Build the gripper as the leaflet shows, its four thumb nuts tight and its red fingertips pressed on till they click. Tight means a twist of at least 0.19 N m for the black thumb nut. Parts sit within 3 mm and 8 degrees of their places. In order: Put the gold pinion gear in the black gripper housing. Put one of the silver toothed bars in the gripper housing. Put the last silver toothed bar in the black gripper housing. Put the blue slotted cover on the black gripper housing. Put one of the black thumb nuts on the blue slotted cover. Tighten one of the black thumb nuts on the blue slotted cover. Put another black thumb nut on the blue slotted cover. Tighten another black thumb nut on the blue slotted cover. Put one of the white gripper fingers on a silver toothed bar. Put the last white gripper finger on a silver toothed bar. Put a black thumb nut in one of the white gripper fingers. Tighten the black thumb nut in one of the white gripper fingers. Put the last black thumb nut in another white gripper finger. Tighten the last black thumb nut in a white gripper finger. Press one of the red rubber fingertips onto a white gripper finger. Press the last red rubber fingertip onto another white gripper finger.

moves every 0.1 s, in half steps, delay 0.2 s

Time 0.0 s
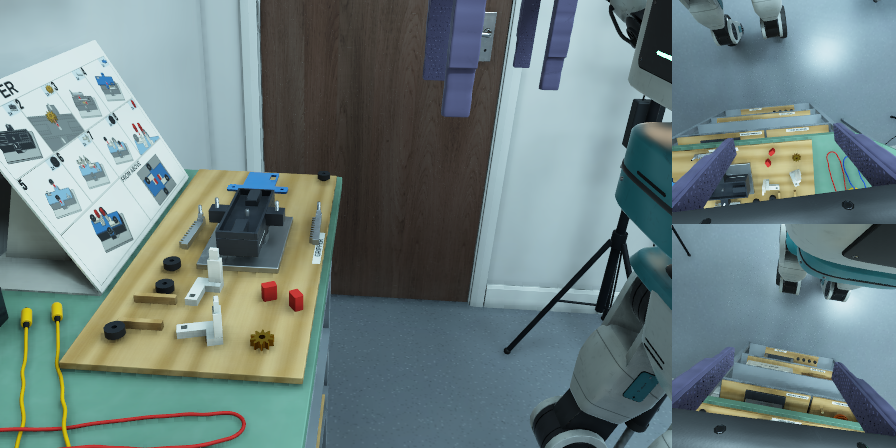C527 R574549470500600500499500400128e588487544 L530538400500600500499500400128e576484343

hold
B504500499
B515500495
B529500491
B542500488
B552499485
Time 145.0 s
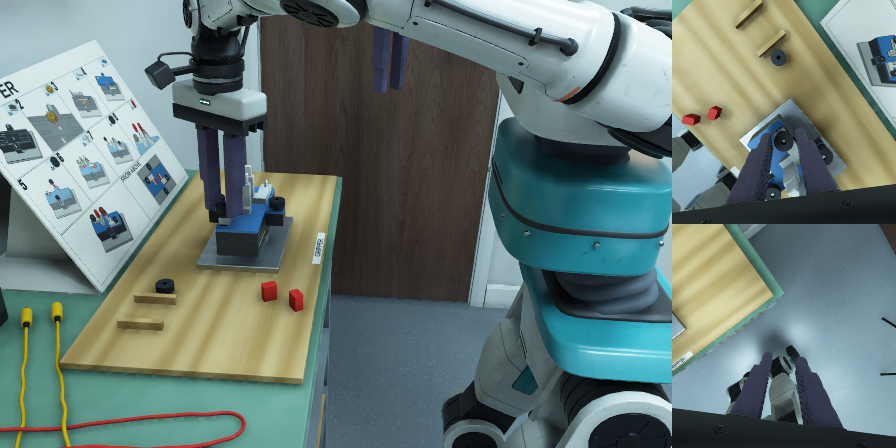C527 R526568521500600500574500567032e574521575 L464594445499600500412499547031e500507382

hold
L500498500500498500500
L500500500
hold
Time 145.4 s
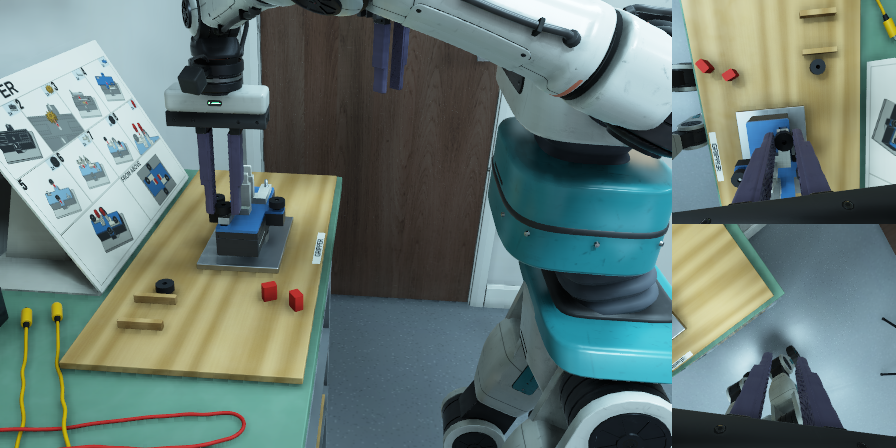C527 R526568521500600500574500567032e574521575 L464594445499600500400499500023e501505383

hold
L500500500500548500500
L500500500500594500500
L500500500500608500500
L500500500498610501500
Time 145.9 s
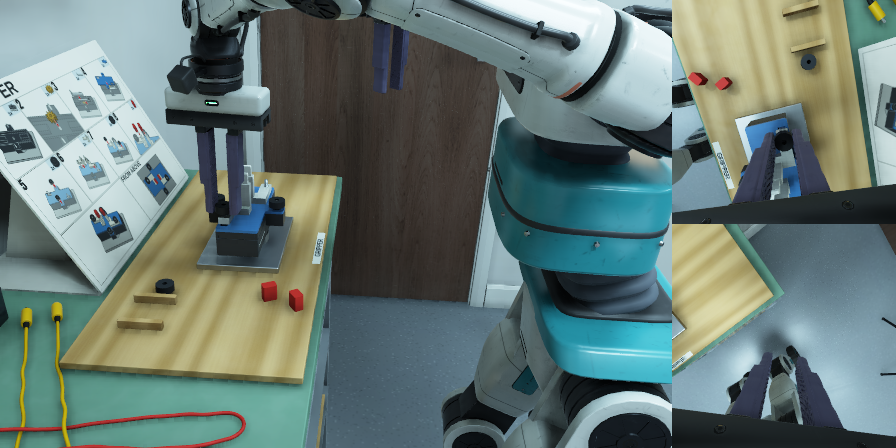C527 R526568521500600500574500567032e574521575 L464594445499600500403499526023e500506382

L500500500498610501500
L500502500499608498500
L500502500499608498500e498510497
L500502500498610501500
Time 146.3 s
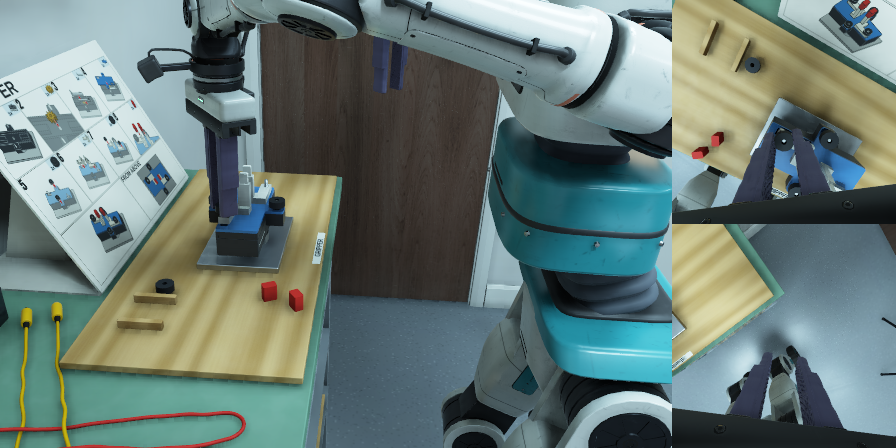C527 R526568521500600500574500567032e575521575 L464594445499600500455500589023e499510380

L500502500498610501500
L500502500497610499500
L500502500497610499500
L500502500500610500500
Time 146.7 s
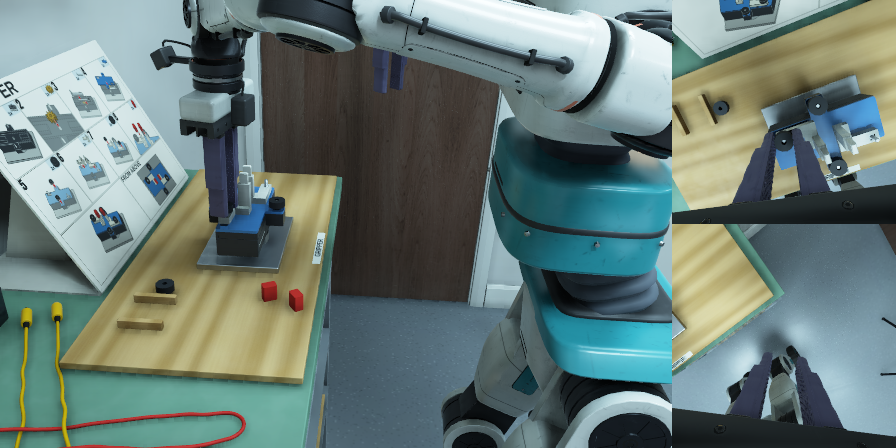C527 R526568521500600500574500567032e575521575 L464594445499600500536500593022e498513379

L500502500500610500500
L500502500498608501500
L500500500498608501500
L500500500497610499500
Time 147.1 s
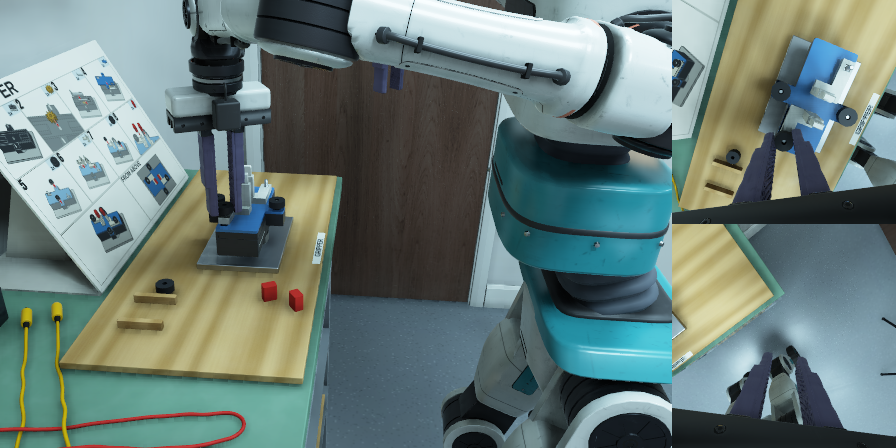C527 R526568521500600500574500567032e575521575 L464594445499600501594500534022e498516378

L500500500497610499500e499504503
L500502500500610500500
L500502500500610500500
L500500500497610499500
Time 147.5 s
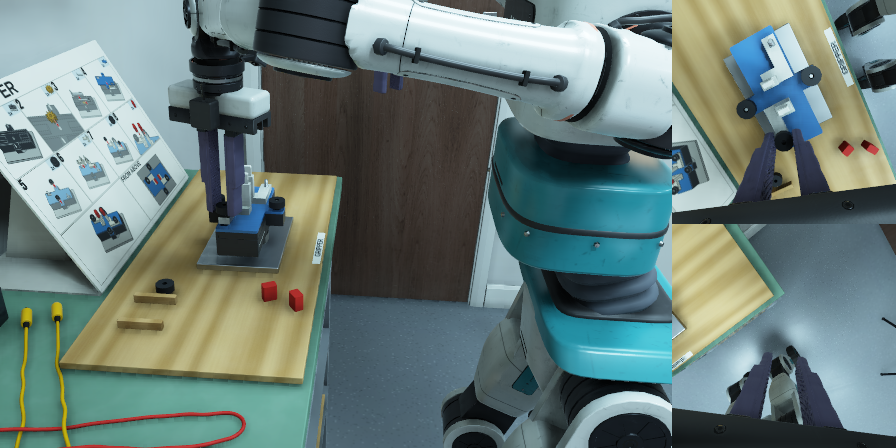C527 R526568521500600500574500567032e574521575 L464594445499600500588501453022e497518378

L500500500497610499500
L498500501500608500500
L500500500500608500500
L500500500498610501500
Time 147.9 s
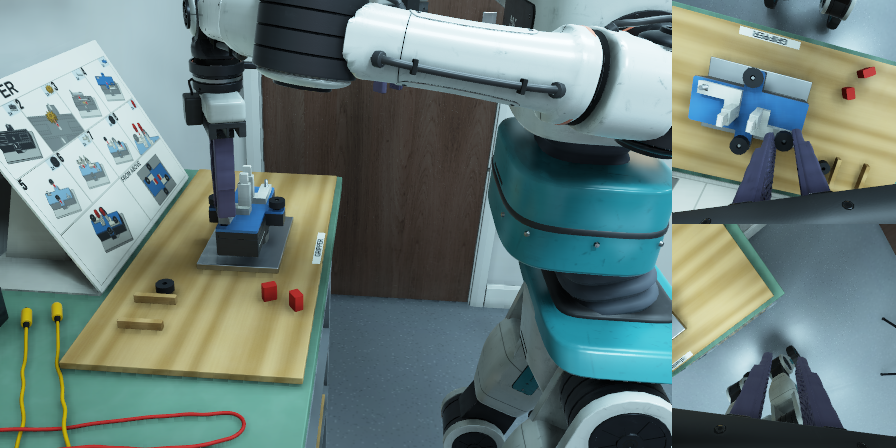C527 R526568521500600500574500567032e574521575 L464594445500600500523500403022e497520378

L500500500498610501500e500500500
L500500500500602500510
L500500500500562500509
L500500500500522500500
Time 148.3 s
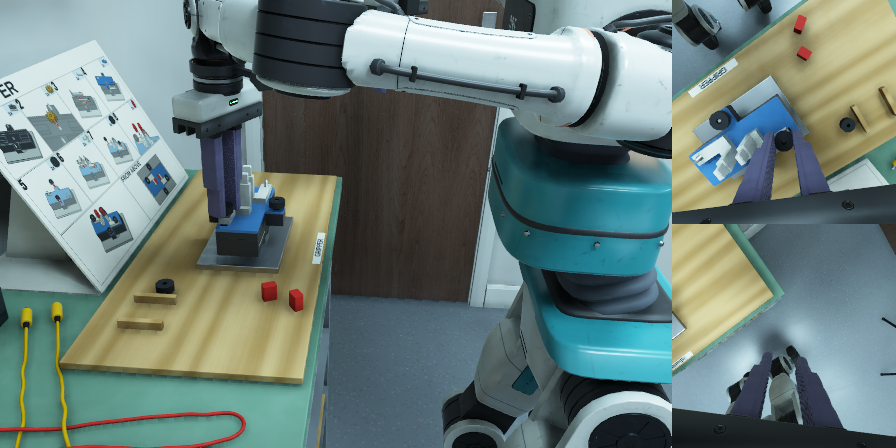C527 R526568521500600500574500567032e574521575 L464594445499600500443500418022e497522377

hold
L500500500500492500500
L499500498500452500500
L500500500500410500500
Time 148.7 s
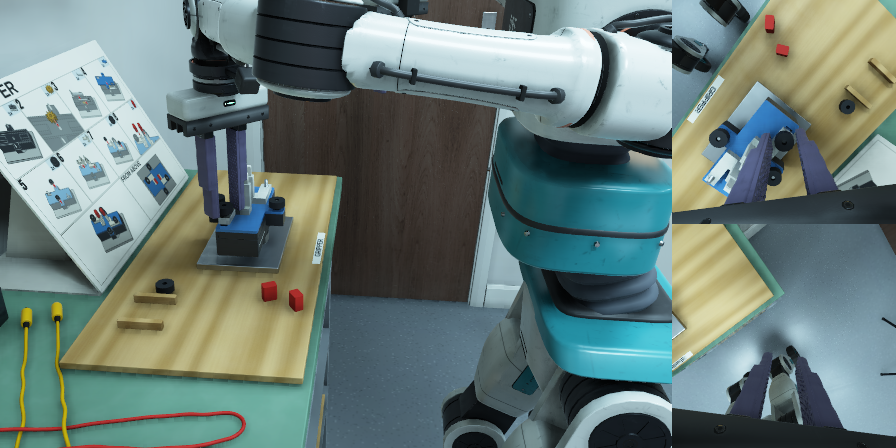C527 R526568521500600500574500567032e575521575 L464594445499600500429500429031e497522377

L500500500500392500500
L498500501500390500500
L498500501503392501500e501488502
L500500500503392501500
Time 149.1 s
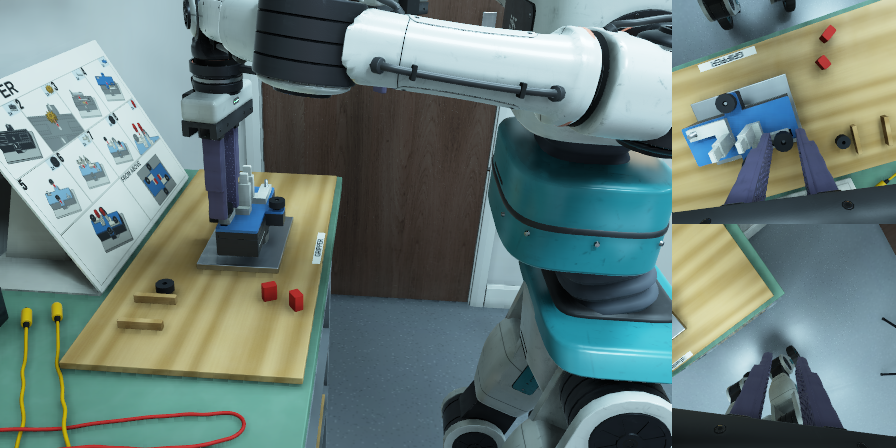C527 R526568521500600500574500567032e575521575 L464594445499600500489500401031e497521377

L502500499500390500500
L500500500500390500500
L500500500502390499500
L500500500503390501500
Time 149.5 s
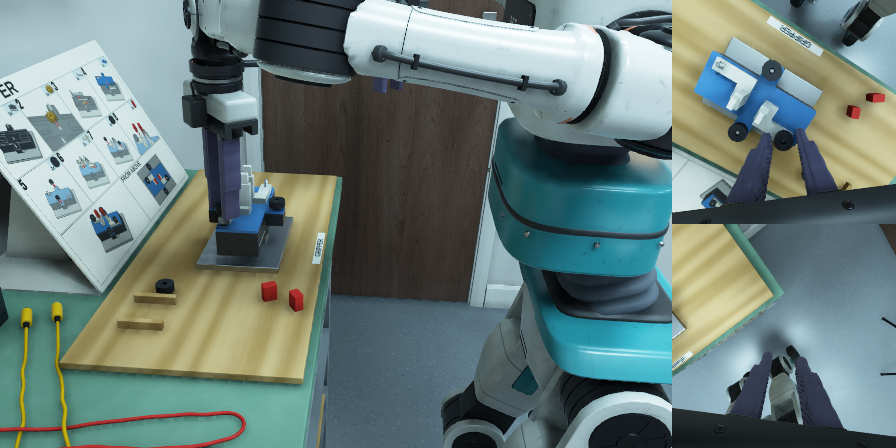C527 R526568521500600500574500567032e574521575 L464594445499600500567500425031e497519378

L500500500501392502500
L500500500500392500500e504484502
L500500500502390499500
L500500500503390501500
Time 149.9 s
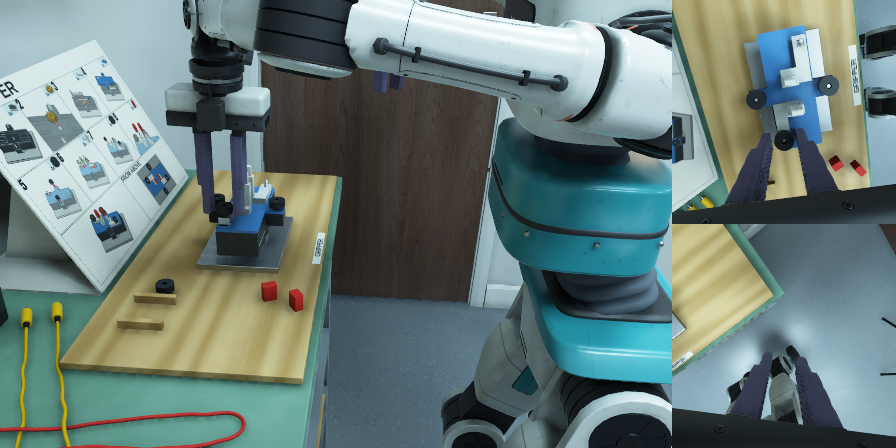C527 R526568521500600500574500567032e574521575 L464594445499600500600501500031e497518378

L500500500501390502500
L500500500500390500500
L500500500500392500500
L500500500500392500500e505484504
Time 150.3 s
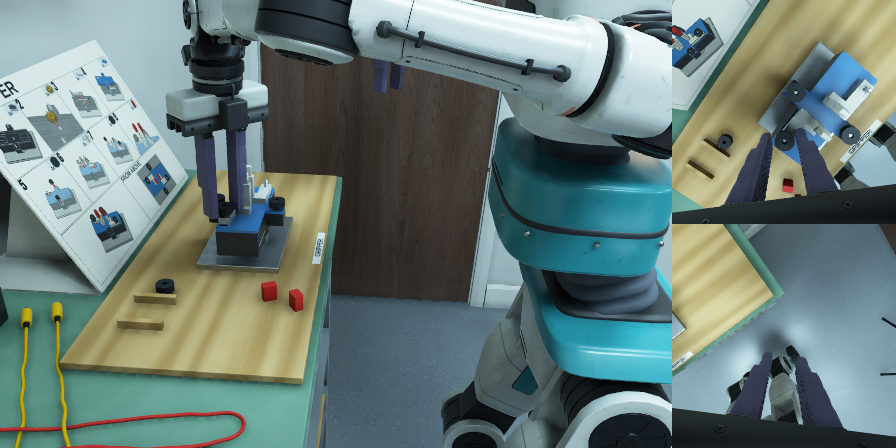C527 R526568521500600500574500567032e574521575 L464594445499600500566501575031e498515378

L500500500501390502500
L500498500503390501500
L500498500502390499500
L500500500500390500500
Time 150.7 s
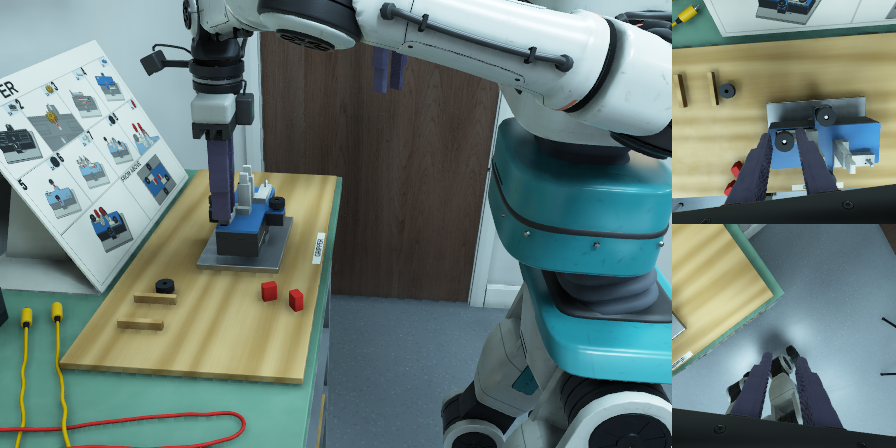C527 R526568521500600500574500567032e574521575 L464594445499600500488500599031e499512380

L501502502500392500500e507480510
L500500500500392500500
L500498500501390502500
L500500500503398501469
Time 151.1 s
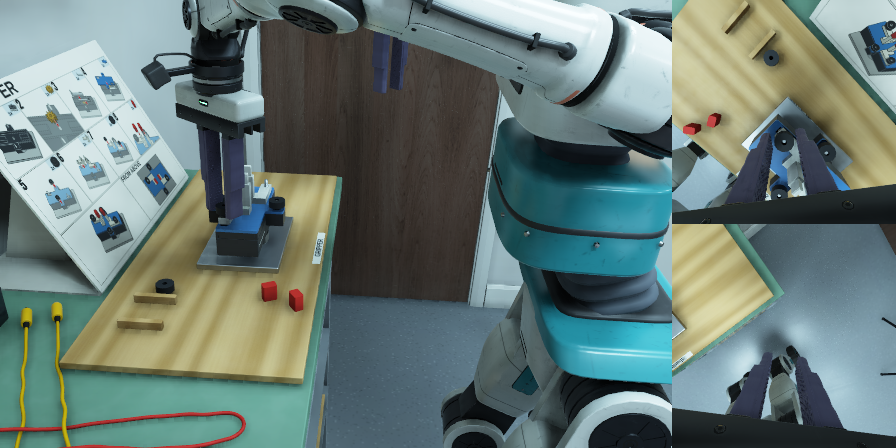C527 R526568521500600500574500567032e574521575 L464594445499600500418500557031e500509381

L500500500502438499500
hold
L500500500500498500500
hold
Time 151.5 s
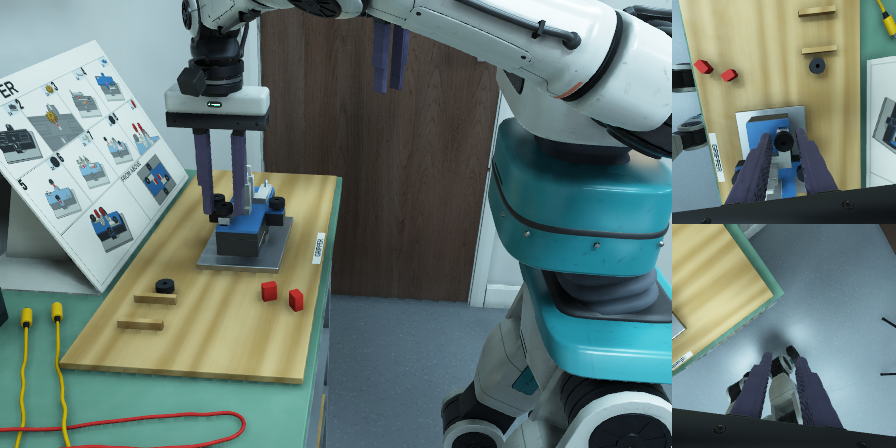C527 R526568521500600500574500567032e574521575 L464594445499600500400499501024e501506382

hold
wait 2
L500500500500546500500
L500500500497594499500
L500502500497608499500
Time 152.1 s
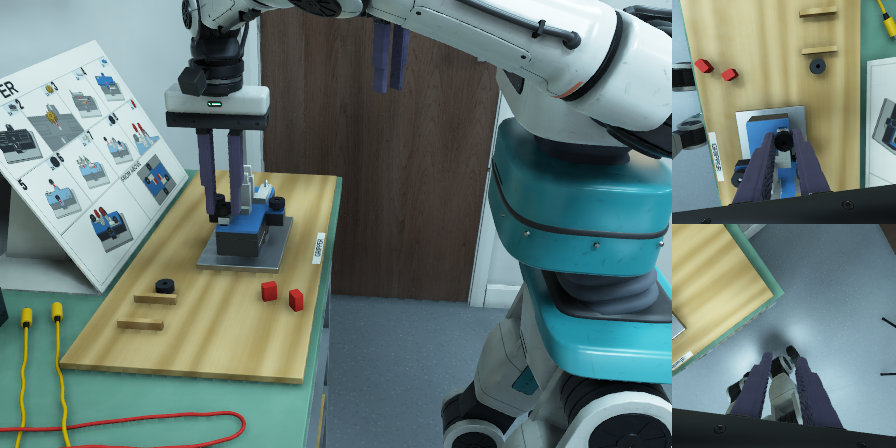C527 R526568521500600500574500567032e574521575 L464594445499600500400499506023e501506382

L500502500500608500500
L500500500500610500500
L502500499500610500500
L502502499498610501500
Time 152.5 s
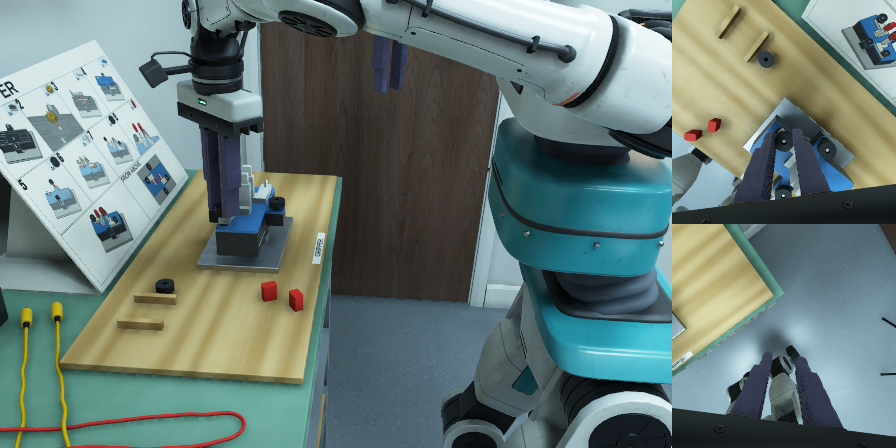C527 R526568521500600500574500567032e574521575 L464594445499600500437499577023e499509381

L500502500498610501500e497508499
L500502500497608499500
L500502500497608499500
L500502500497610499500
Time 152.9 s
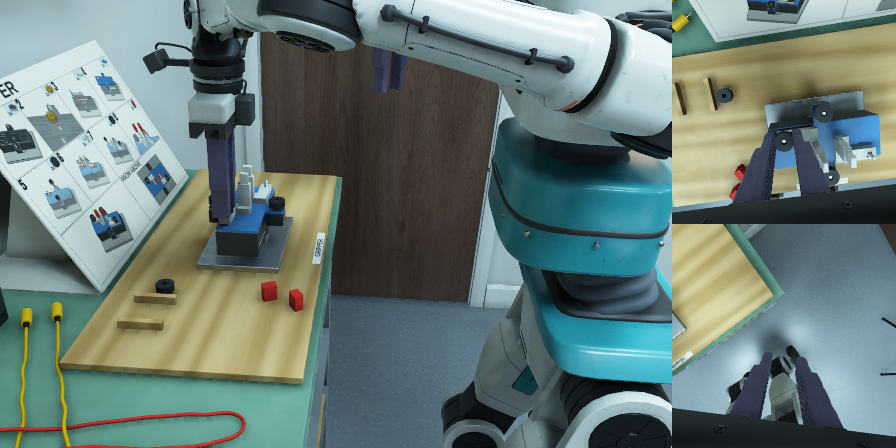C527 R526568521500600500574500567032e574521575 L464594445499600501516500599023e499512379

L500502500497610499500
L500502500499610498500
L500502500500610500500
L500502500498610501500
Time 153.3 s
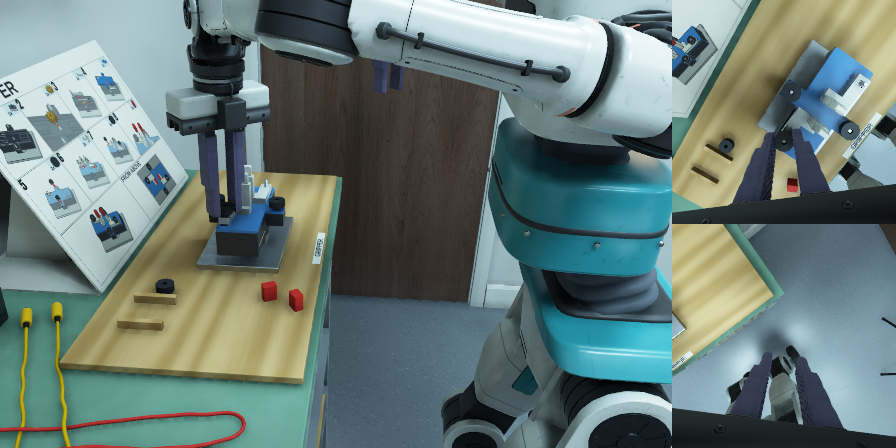C527 R526568521500600500574500567032e575521575 L464594445499600500585501553022e498515379

L500502500498610501500
L500502500499608498500
L500502500499608498500e499502503
L500502500498610501500
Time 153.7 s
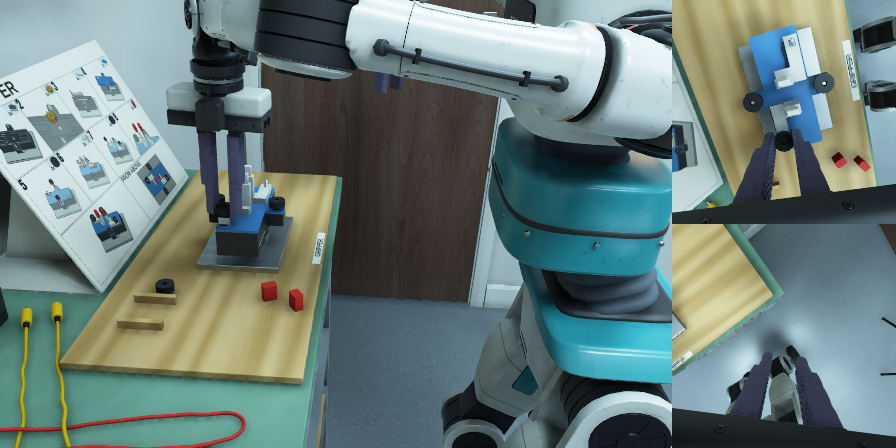C527 R526568521500600500574500567032e575521575 L464594445499600500596501472022e497518378

L500502500498610501500
L500502500499610498500
L498502501499610498500
L500502500498610501500
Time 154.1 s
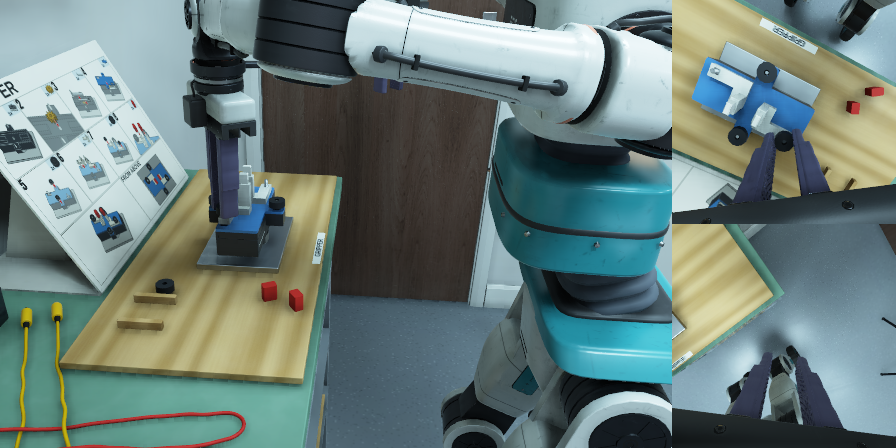C527 R526568521500600500574500567032e574521575 L464594445499600500543500410022e497519377

L500502500498610501500
L498502501498610501500
L498502501498602501510
L498502501500562500509
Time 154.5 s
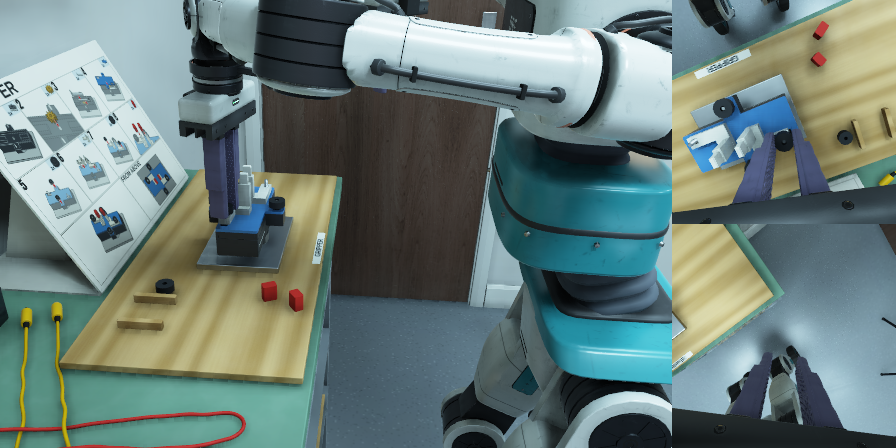C527 R526568521500600500574500567032e574521575 L464594445499600500460500408022e497522377

L498502501500520500500
L500500500
L502498499498492501500
L499498498500452500500
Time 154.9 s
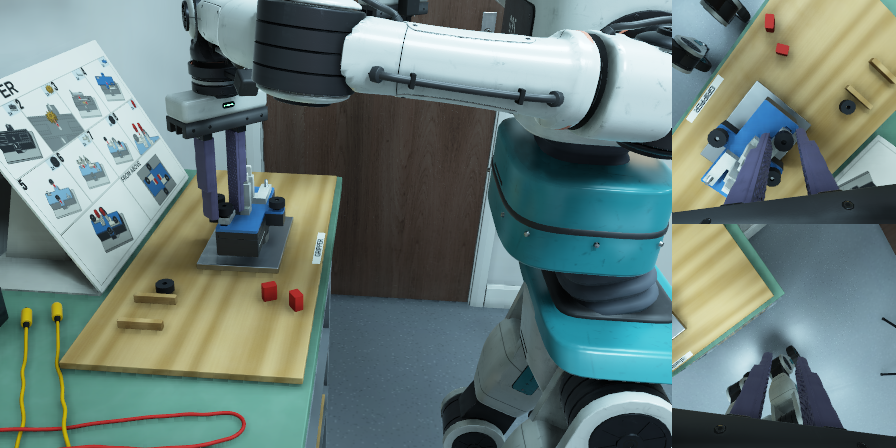C527 R526568521500600500574500567032e574521575 L464595445500600500429500430032e497523377

L498500501500412500500e503488501
L500500500500394500500
L501500502501390502500
L500500500503390501500
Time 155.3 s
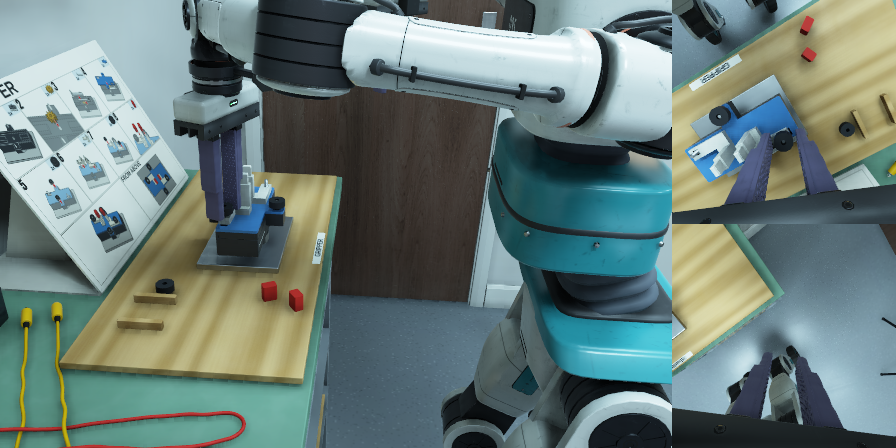C527 R526568521500600500574500567032e574521575 L464594445499600500467499405031e497522377

L500500500502390499500
L500500500502390499500
L500500500501392502500
L500500500501392502500e503484501
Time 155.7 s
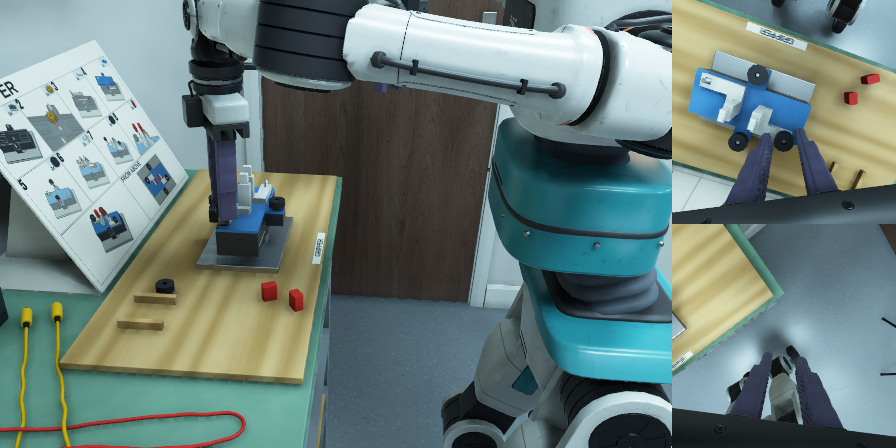C527 R526568521500600500574500567032e574521575 L464594445500600500550500413031e497520378

L500500500502390499500
L500500500502390499500
L500500500500390500500
L500500500501390502500
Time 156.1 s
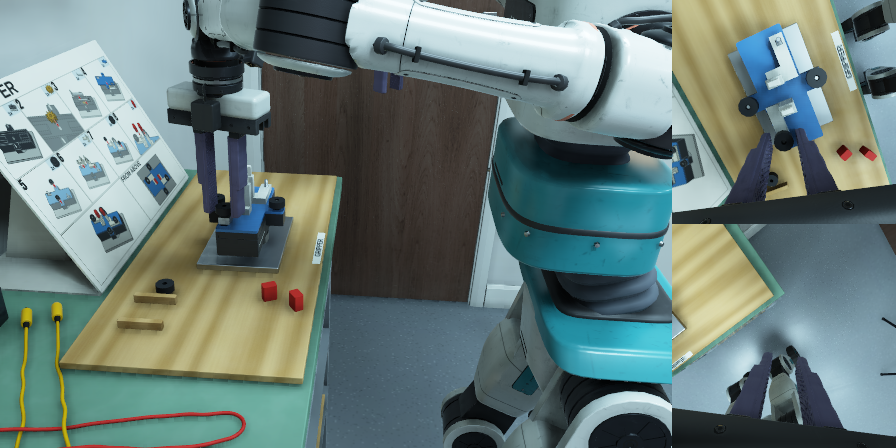C527 R526568521500600500574500567032e574521575 L464594445499600500598500479031e497518378

L500500500501392502500
L500500500503392501500
L500500500503390501500e502484503
L500500500502390499500
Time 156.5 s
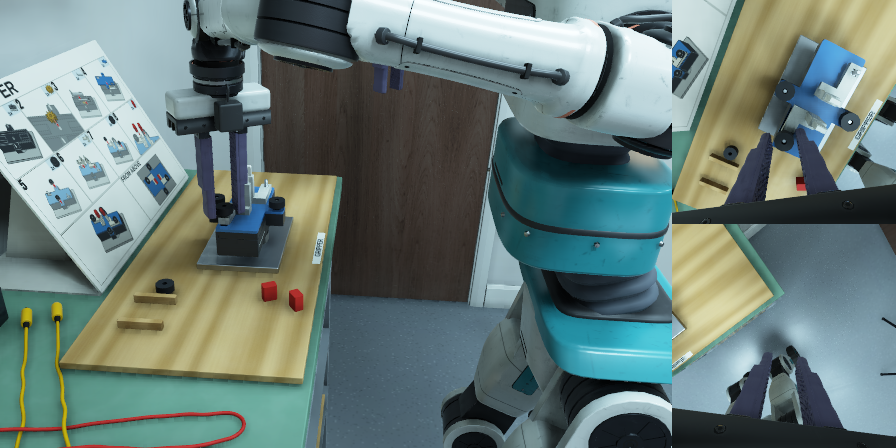C527 R526568521500600500574500567032e574521575 L464594445499600500581501559031e498516378

L500500500500390500500
L499500498500390500500
L500498500503392501500
L500500500500392500500
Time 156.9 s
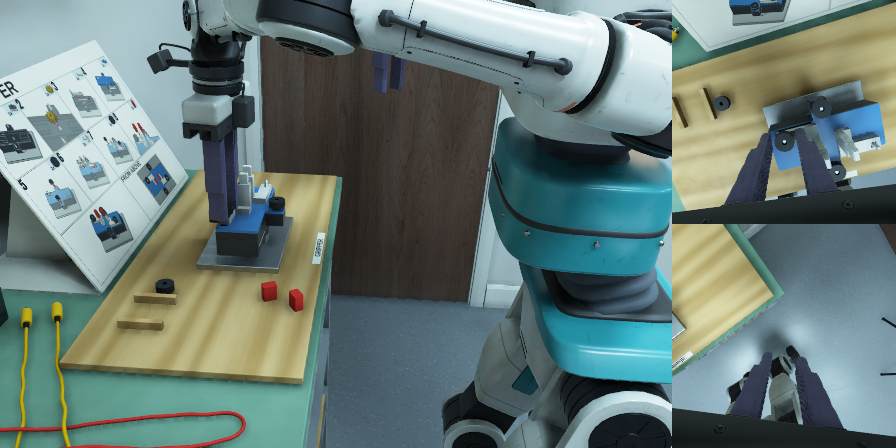C527 R526568521500600500574500567032e575521575 L464594445499600500509500600031e498513379

L500500500500390500500e507480510
L501500502500390500500
L501500502500390500500
L500500500503390501500
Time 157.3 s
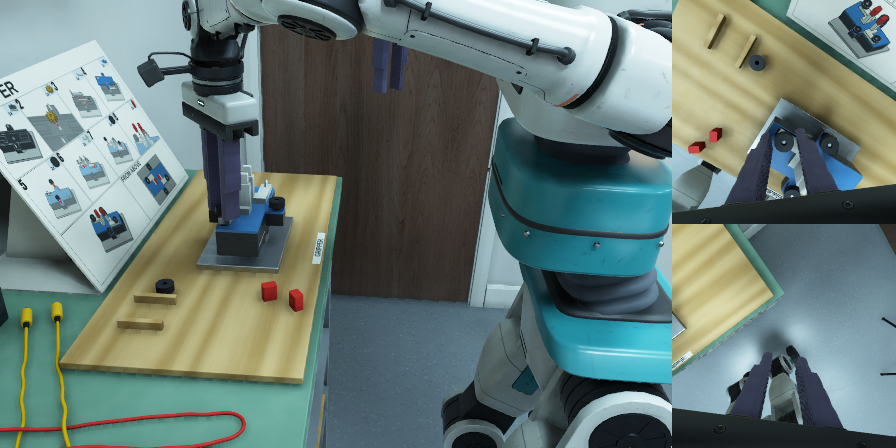C527 R526568521500600500574500567032e574521575 L464594445499600500431500573031e499510380

L499500498503398501469
L499500498500438500500
hold
L500500500500498500500
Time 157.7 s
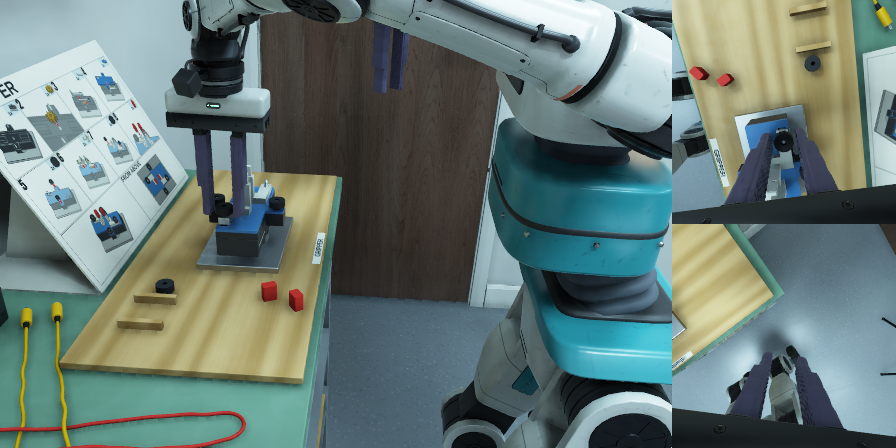C527 R526568521500600500574500567032e574521575 L464594445499600500400499504031e500507382

hold
hold
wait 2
L500500500499546498500
L500500500499594498500
